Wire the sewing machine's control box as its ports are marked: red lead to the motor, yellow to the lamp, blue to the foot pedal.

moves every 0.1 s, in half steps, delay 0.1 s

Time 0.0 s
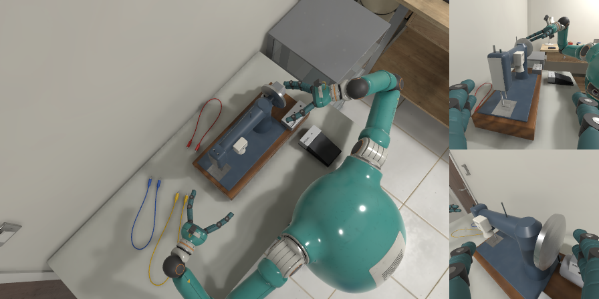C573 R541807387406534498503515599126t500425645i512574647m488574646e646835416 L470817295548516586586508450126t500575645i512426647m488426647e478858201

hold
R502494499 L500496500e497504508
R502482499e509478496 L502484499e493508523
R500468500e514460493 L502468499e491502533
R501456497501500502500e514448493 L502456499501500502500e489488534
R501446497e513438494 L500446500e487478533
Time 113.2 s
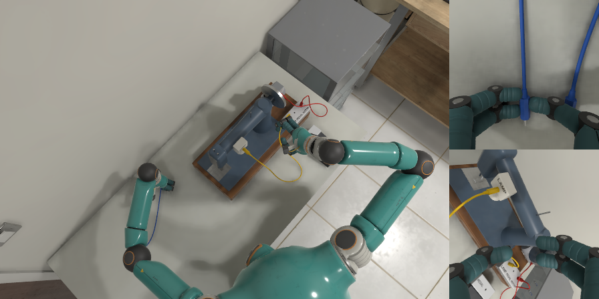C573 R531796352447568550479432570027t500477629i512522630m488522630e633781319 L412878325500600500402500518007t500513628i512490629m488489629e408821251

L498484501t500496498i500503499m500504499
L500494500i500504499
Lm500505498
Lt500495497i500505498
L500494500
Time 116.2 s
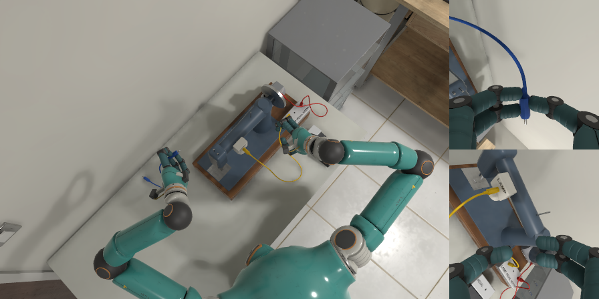C573 R531796352447568550479432570027t500477629i512522630m488522630e633782319 L447756323479547586456417535007t500513630i512490630m488489630e404771247

L528410480528504513500
L527410478530504512500
L527410477532504512500
L523414478531502510500
L520420482530500508500
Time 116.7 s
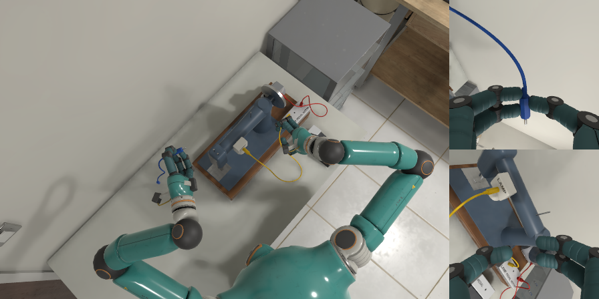C573 R531796352447568550479432570027t500477629i512522630m488522630e633782319 L454730318479519596469406512007t500513630i512490630m488490630e407762248

L514430487529500504500t500494496m500505498e509478496
L507444492522498501500t500493495i500506497m500506497
L502468495t500492495m500507497
L502492499504500498500t500492495i500507497
hold
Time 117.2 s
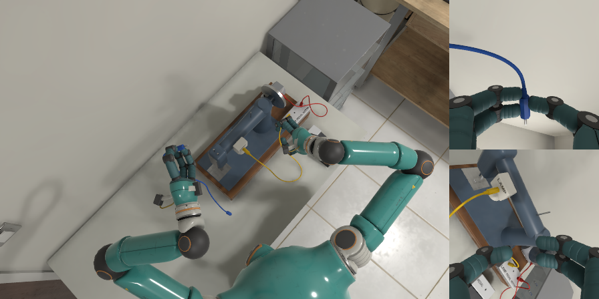C573 R531796352447568550479432570027t500477629i512522630m488522630e633782319 L458712314478498598472404491006t500513629i512490630m488489630e410756248

hold
hold
hold
hold
hold
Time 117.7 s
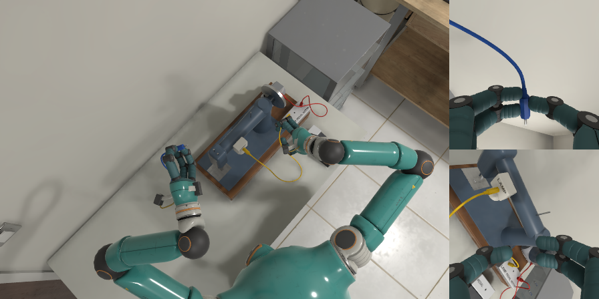C573 R531796352447568550479432570027t500477629i512522630m488522630e633782319 L458712314478497598471405491006t500513629i512490630m488490630e410756248

hold
hold
hold
hold
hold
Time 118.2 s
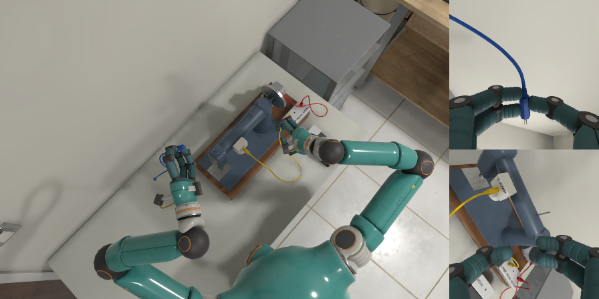C573 R531796352447568550479432570027t500477629i512522630m488522630e633782319 L458712314478497598471405491006t500513629i512490630m488490630e410756248

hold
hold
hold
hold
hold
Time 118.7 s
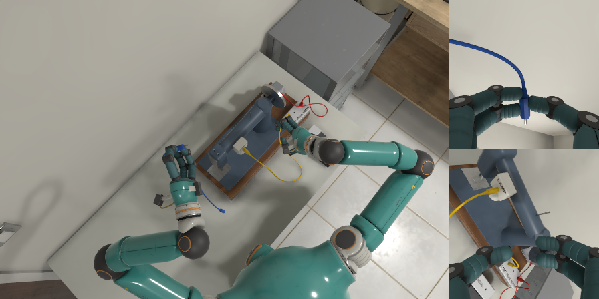C573 R531796352447568550479432570027t500477629i512522630m488522630e633782319 L458712314478497598471405491006t500513629i512490630m488490630e410756248

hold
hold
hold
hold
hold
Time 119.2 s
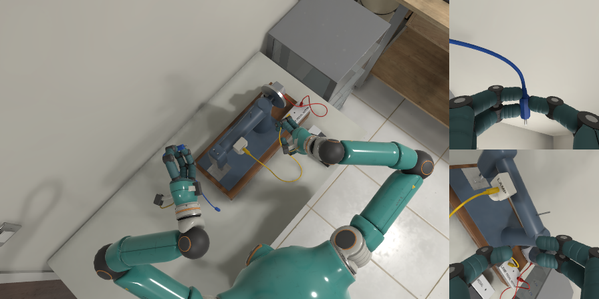C573 R531796352447568550479432570027t500477629i512522630m488522630e633782319 L458712314478497598471405491006t500513629i512490630m488490630e410756248

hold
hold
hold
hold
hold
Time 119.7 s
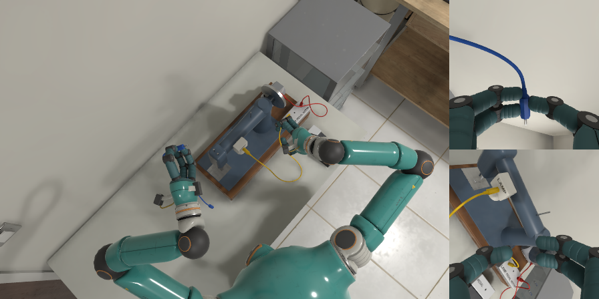C573 R531796352447568550479432570027t500477629i512522630m488522630e633782319 L458712314478497598471405491006t500513629i512490630m488490630e410756248

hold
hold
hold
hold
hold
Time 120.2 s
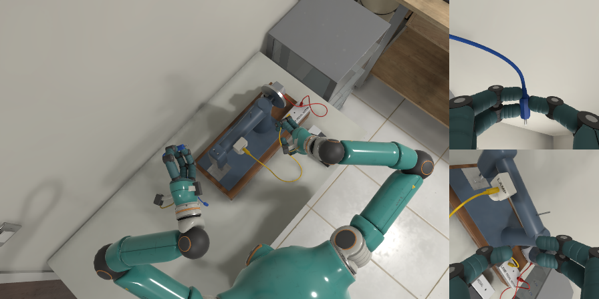C573 R531796352447568550479432570027t500477629i512522630m488522630e633782319 L458712314478497598471405491006t500513629i512490630m488490630e410756248

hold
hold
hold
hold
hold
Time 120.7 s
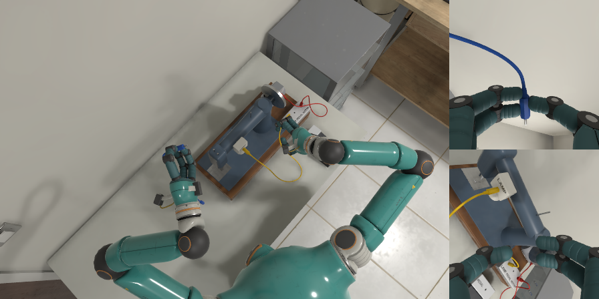C573 R531796352447568550479432570027t500477629i512522630m488522630e633782319 L458712314478497598471405491006t500513629i512490630m488490630e410756248

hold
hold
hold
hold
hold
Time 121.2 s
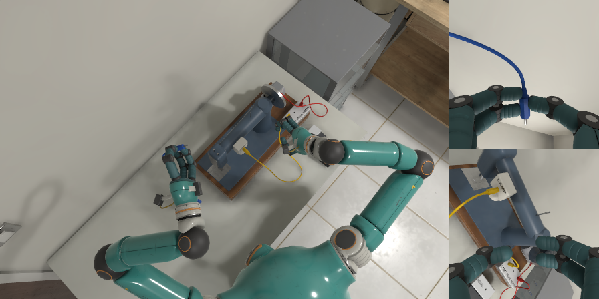C573 R531796352447568550479432570027t500477629i512522630m488522630e633782319 L458712314478497598471405491006t500513629i512490630m488490630e410756248

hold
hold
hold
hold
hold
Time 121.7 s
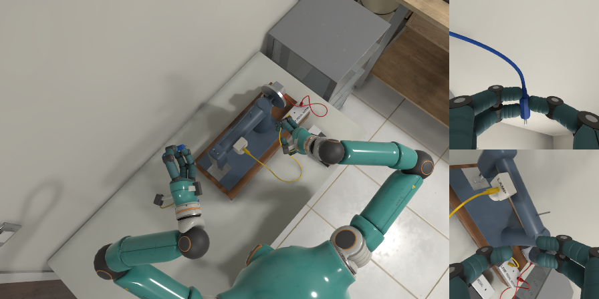C573 R531796352447568550479432570027t500477629i512522630m488522630e633782319 L458712314478497598471405491006t500513629i512490630m488490630e410756248

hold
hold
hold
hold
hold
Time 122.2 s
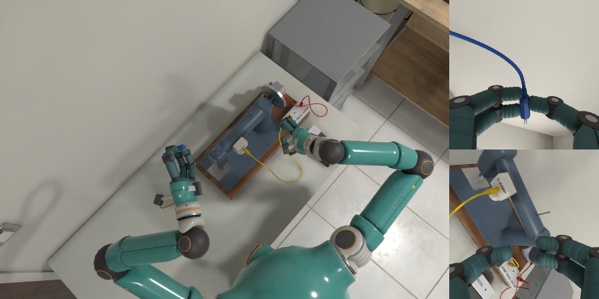C573 R531796352447568550479432570027t500477629i512522630m488522630e633782319 L458712314478497598471405491006t500513629i512490630m488490630e410756248

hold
B499498502
B498494504
B497490507
L504498500 B495487509
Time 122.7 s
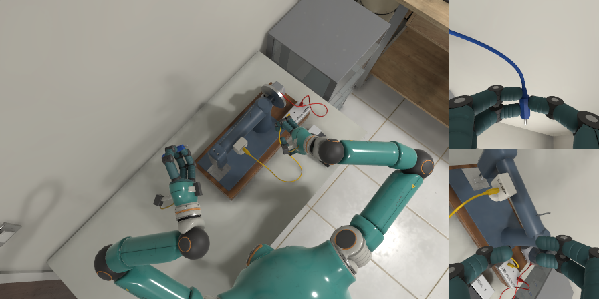C573 R531796352446568550478432570027t500477629i512522630m488522630e633782320 L458712314478497597471405491006t500513629i512490630m488490630e411756247

B494483511
B493480513
B492477516
B491474518
B491471519
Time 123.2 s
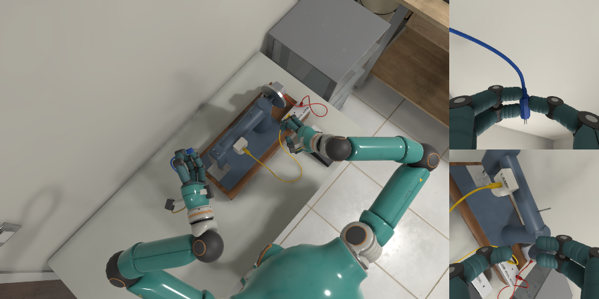C573 R536796353444568548475432569027t500477629i512522630m488522630e639782325 L464712311473497596472405489006t500513629i512490630m488490630e420756243

B490469521
B489467523
B489465524
B488464524
B488463525
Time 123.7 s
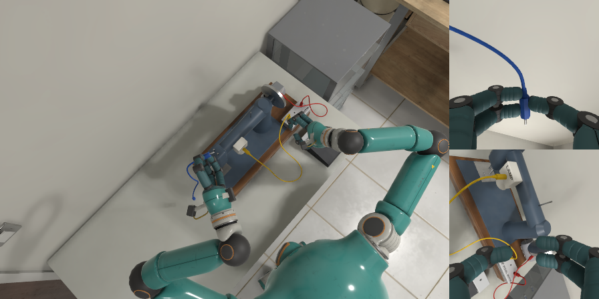C573 R543796355440568543470432566027t500477629i512522630m488522630e648782336 L475712308465497594473405487006t500513629i512490630m488490630e437756236

B488463526
B487462526
B487462526
B488462525
B488463525
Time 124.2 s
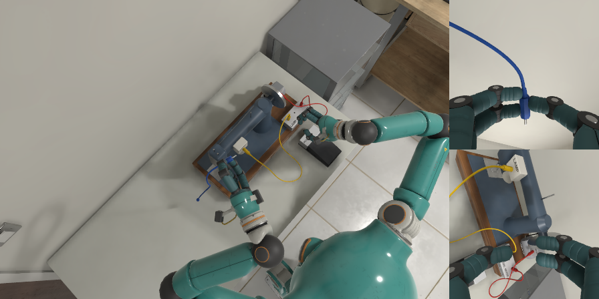C573 R551796359436568537463432563027t500477629i512522630m488522630e657782350 L488712305456497590474405484006t500513629i512490630m488490630e457756229

B488464525
B489465524
B489467522
B490469521
B490471520
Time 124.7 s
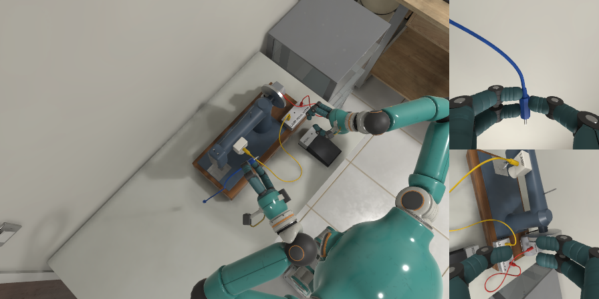C573 R559796363433568531458432559027t500477629i512522630m488522630e665782364 L501712303448497585476405482006t500513629i512490630m488490630e477756225

B491474518
B492477516
B494480513
B495484511
Lt500493496i500507496m500508496 B495487509
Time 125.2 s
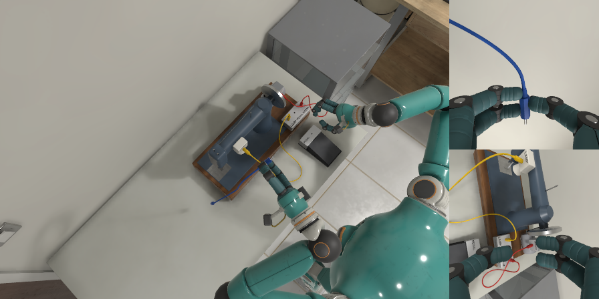C573 R564796366431568526454432556027t500477629i512522630m488522630e670782375 L510712303442497582477405481006t500513629i512490630m488490630e492756223

B496490507
B498494504
hold
hold
hold
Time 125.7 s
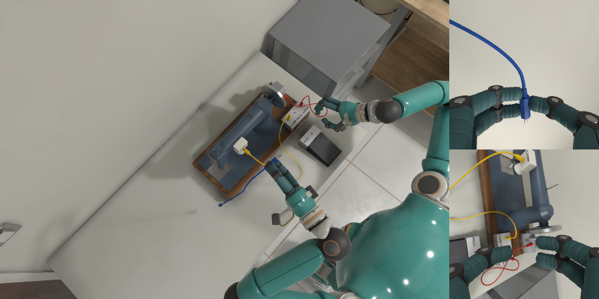C573 R565796368431568524453432555027t500477629i512522630m488522630e671782378 L514712303441497580478405480006t500513629i512490630m488490630e496756223

hold
hold
hold
hold
hold
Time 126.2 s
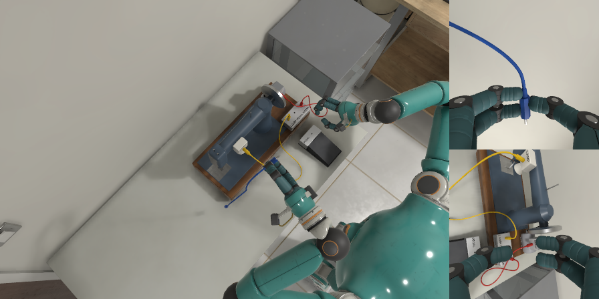C573 R565796368431568525452432555027t500477629i512522630m488522630e671782378 L513712303441497580478405480006t500513629i512490630m488490630e496756223

Ri500500501m500500501
Rt500493507i500507507m500507507
Rt500478515i500524516m500524516
Rt500459516i500536516m500536516
Rt500458509i500539509m500539509
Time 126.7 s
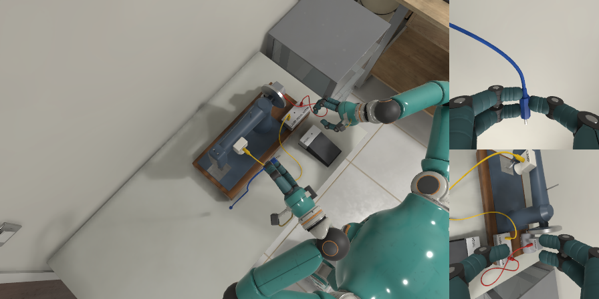C573 R565796367431568525452432555044t500469637i512531639m488530639e671782378 L513712303441497580478405480006t500513629i512490630m488490630e496756223

Rt500470501
Rt500485498i500516498m500517498
hold
hold
hold
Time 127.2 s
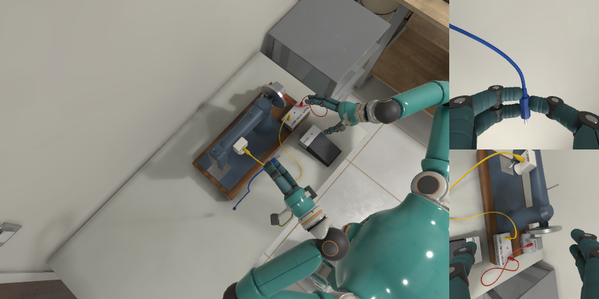C573 R565796367431568525452432555126t500425646i512572647m488572647e671782378 L513712303441497580478405480006t500513629i512490630m488490630e496756223

Ri500501500
hold
hold
hold
hold
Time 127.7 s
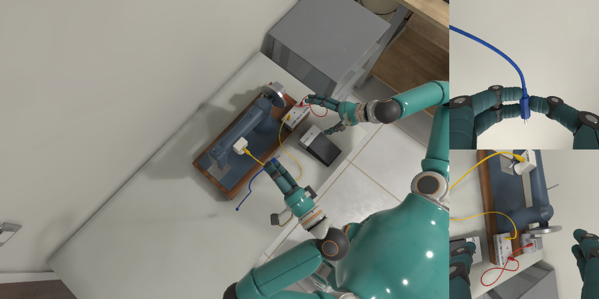C573 R565796367431568525452432555126t500424645i512574647m488574647e671782378 L513712303441497580478405480006t500513629i512490630m488490630e496756223

hold
hold
hold
hold
hold
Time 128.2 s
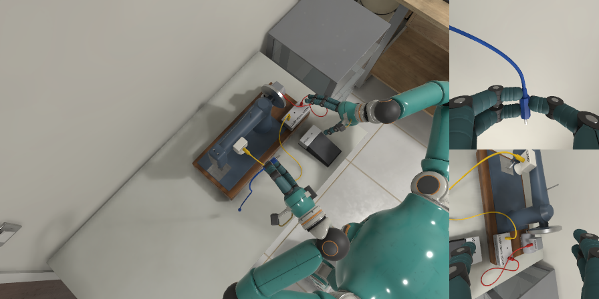C573 R565796367431568525452432555126t500424645i512574647m488574647e671782378 L513712303441497580478405480006t500513629i512490630m488490630e496756223

hold
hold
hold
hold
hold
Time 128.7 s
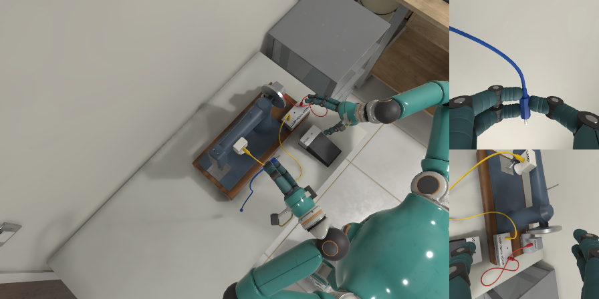C573 R565796367431568525452432555126t500424645i512574647m488574647e671782378 L513712303441497580478405480006t500513629i512490630m488490630e496756223

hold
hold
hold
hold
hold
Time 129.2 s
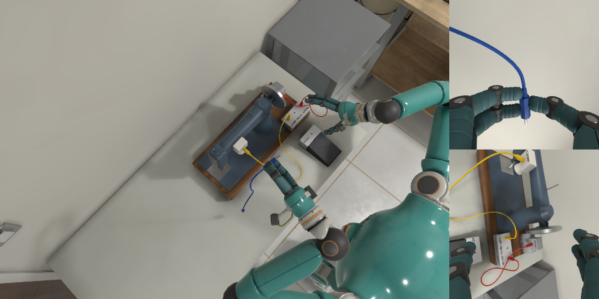C573 R565796367431568525452432555126t500424645i512574647m488574647e671782378 L513712303441497580478405480006t500513629i512490630m488490630e496756223

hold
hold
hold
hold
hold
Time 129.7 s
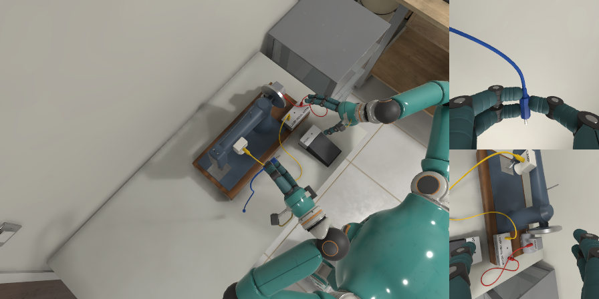C573 R565796367431568525452432555126t500424645i512574647m488574647e671782378 L513712303441497580478405480006t500513629i512490630m488490630e496756223

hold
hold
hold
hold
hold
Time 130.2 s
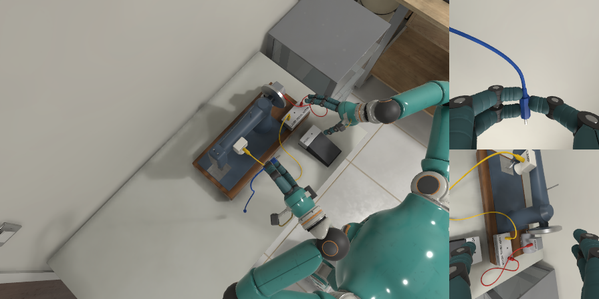C573 R565796367431568525452432555126t500424645i512574647m488574647e671782378 L513712303441497580478405480006t500513629i512490630m488490630e496756223

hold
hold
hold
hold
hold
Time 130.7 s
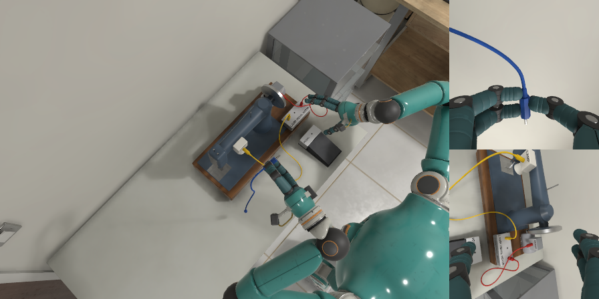C573 R565796367431568525452432555126t500424645i512574647m488574647e671782378 L513712303441497580478405480006t500513629i512490630m488490630e496756223

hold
R486502493497498495500t500502500i500498500m500498500 L502526499491500495500
R470506483494498487500t500511500i500490500m500490500 L502552499481500491500
R451514466492498479500t500512500i500488500m500488500 L496562495477498489500
R437518450491500476500t500511499i500489499m500489499 L490562489477498489500
R430522436490500478500t500508499i500490499m500489499 L488560484478500491500e493510477
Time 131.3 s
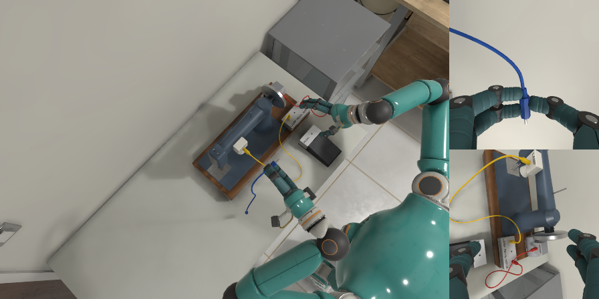C573 R559798363437575521446438557114t500434646i512565647m488565647e657785382 L513722303440510580472404491006t500513629i512490630m488490630e496758223

R429526423490500478500t500506500i500489500m500489500 L486556480478500491500e495502456
R434528421491502480500t500506500i500488500m500488500 L484552479480500490500e497502455
R439530416490502483500t500506500i500487500m500487500 L481550478480500490500
R443530416490502483500t500507500i500488500m500488500 L478548477481500491500
R447536415490502483500t500508500i500488500m500488500 L477548473481498491500
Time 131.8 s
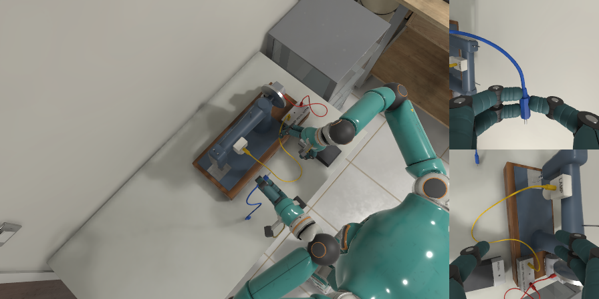C573 R541805343454587514436456563085t500445646i512548647m488547646e620785378 L509737297442531576463408509006t500513629i512490630m488490630e494760214

R450536413491502485500t500509500i500488500m500488500 L476546472483498492500t500491495
R452540412491502485500t500509500i500488500m500488500 L472546469483500492500
R451542415491502485500t500509500i500488500m500488500 L469548466482500491500
R452546416491500485500t500509500i500488500m500489500 L466550465481500491500
R453550418491500485500t500512500i500495500m500495500 L464552462481500491500
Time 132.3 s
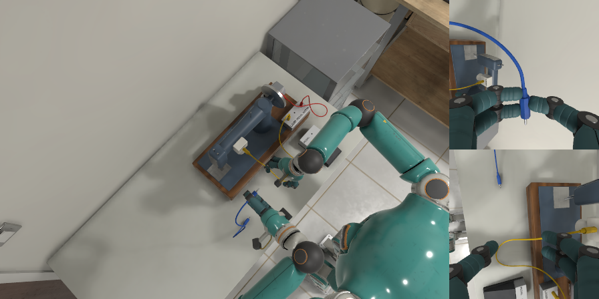C573 R528816318469595506431473567055t500457646i512530647m488529647e595787364 L502751289445548568456414524006t500513629i512490630m488490630e493766203

R452554421491502485500t500512500i500495500m500495500 L460554457480498490500
R448558427491502485500t500512500 L455558451479498488500
R443564436492500482500t500501500m500498500e448518427 L449562449477500489500
R443566449494500483500t500505499i500494499m500494499e454514426 L448562445477500489500
R445566462497498484500t500502500i500499500m500499500 L444564442477498489500
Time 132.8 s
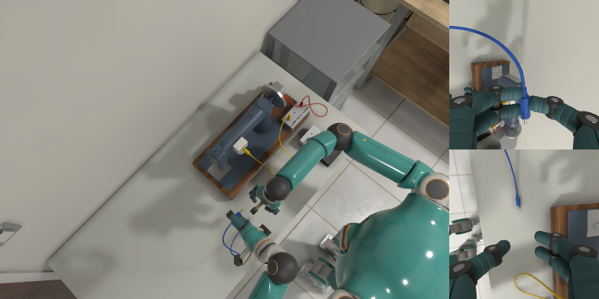C573 R514832298486599499429491570032t500473646i512522647m488522647e578793345 L490768276450565557448425540006t500513629i512490630m488490630e495771186

R451564476498498486500t500508498i500496499m500496499 L443564440478498491500
R458560486500498487500t500502500i500502500m500502500 L443564440478500491500
R471548494505498491500t500502500 L451558448481500491500
R481534498505498497500t500500501m500503501 L460548457483498492500
R492518502504498500500 L477526475
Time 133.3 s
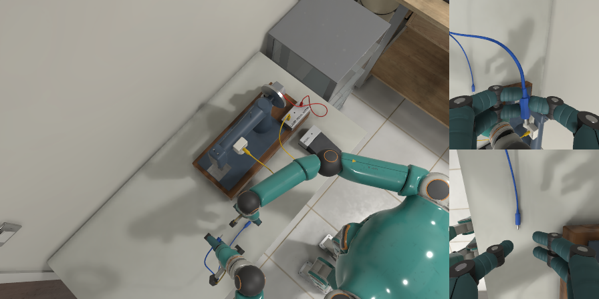C573 R502849291500600498427501568026t500477645i512520646m488520646e569797325 L476785260457580542441440554006t500513629i512490630m488490630e505770168

L494508492497500499500
R500500500500500500500
R500500500
hold
hold
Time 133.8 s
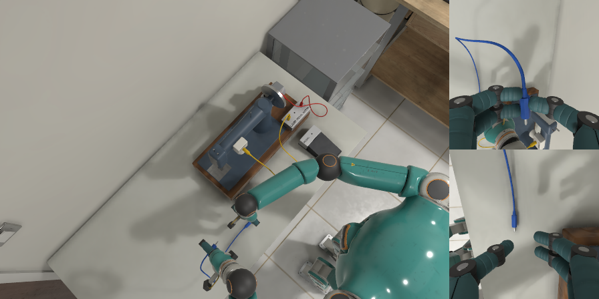C573 R501851291500600500426500568027t500477645i512521646m488522647e568797323 L473789256458583538439444556006t500513629i512490630m488490630e508769166

hold
hold
hold
hold
hold
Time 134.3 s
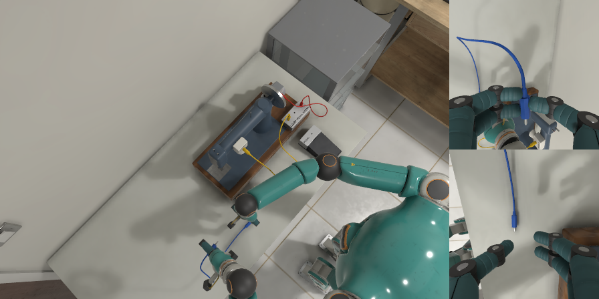C573 R501851291500600500426500568027t500477645i512521646m488522647e568797323 L473789256458582538439443556006t500513629i512490630m488490630e508769166

hold
R501524488500502500500
R503550479500504500500
R503562474500506500500
R502560477500508500500
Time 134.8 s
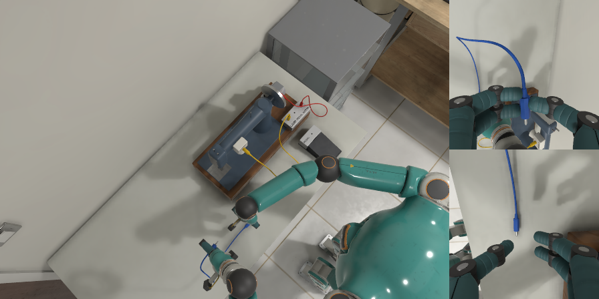C573 R502857289500600500427500569027t500477645i512521646m488522647e568801321 L473789256458582538439443556006t500513629i512490630m488490630e508769166

R504560480500506500500
R502558486500506500500
R501550493
R499536498
R500518500
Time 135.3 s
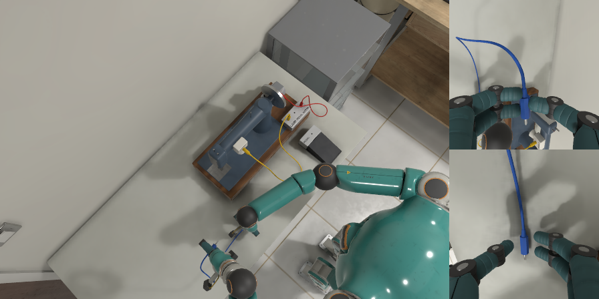C573 R502872284500600500431500573027t500477645i512521646m488522647e569809317 L473789256458582538439443556006t500513629i512490630m488490630e508769166

R500508500
Rt500505500i500496500m500496500
hold
L498500501
Rt500505500i500496500m500496500
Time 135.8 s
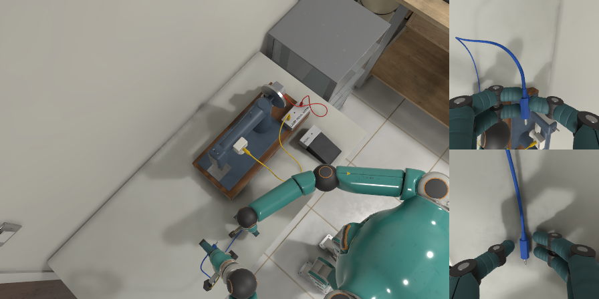C573 R502874284500600500431500573023t500479645i512519646m488519646e569810316 L473789256458582538439443556006t500513629i512490630m488490630e508769166

Rt500505500i500496500m500496500
Rt500505500i500496500m500496500
R499508503501500502500t500505500i500496500m500496500
Rt500505500i500496501m500496501
Rt500505500i500496500m500496500
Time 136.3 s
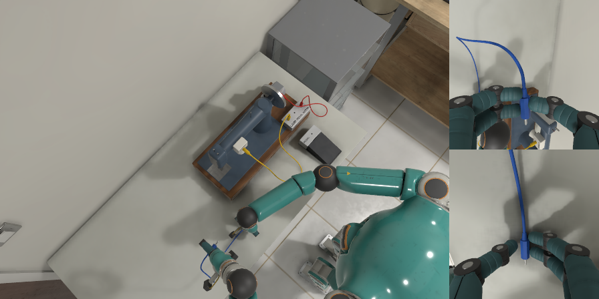C573 R503874283500600499431501573013t500483646i512513646m488514646e569810317 L473789256458582538439443556006t500513629i512490630m488490630e508769166

Rt500505500i500495500m500495500
Rt500501500i500495500m500495500
Rt500504498i500498499m500498499
Rt500510496i500495497m500495497
Rt500516493i500491495m500491495
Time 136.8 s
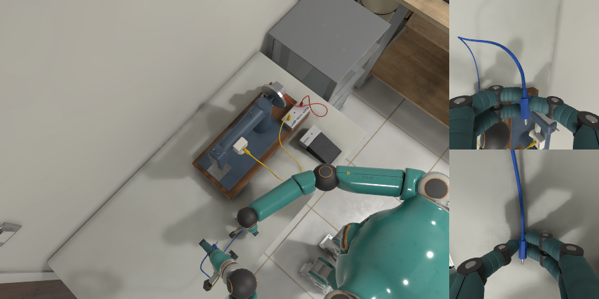C573 R502874284500600500431500573008t500485646i512509647m488510647e569810317 L473789256458582538439443556006t500513629i512490630m488490630e508769166

R499502503t500516493i500490495m500490495
R500490504i500490496m500490496
R499484503e497484508
R498488501
hold
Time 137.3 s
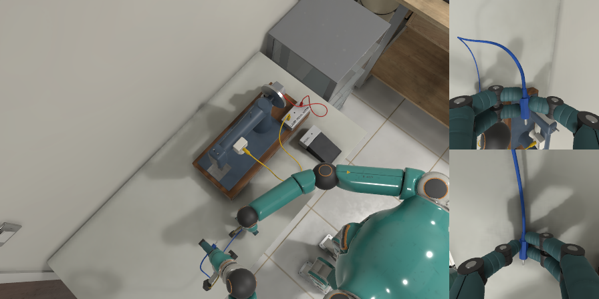C573 R502872284500600500431500573005t500488645i512509646m488510646e569809318 L473789256458582538439443556006t500513629i512490630m488490630e508769166

hold
hold
R502484499490494511500 L501494506500510504500
R504468500482488522500 L501486513498520510500
R506460504480488527500 L504488522497526512500
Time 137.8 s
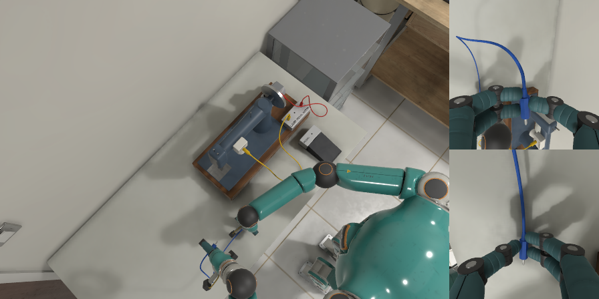C573 R502870284496600497430500571005t500488645i512509646m488511646e570809321 L473788257458582539442443558006t500513629i512490630m488490630e508769166

R507458501480492527500 L506496531497530512500
R508456503481498526500 L507502534499532512500
R509454505481502526500 L509506538499534512500
R512452507481504526500 L512512541499536512500
R515450513481504525500 L517516545499536512500
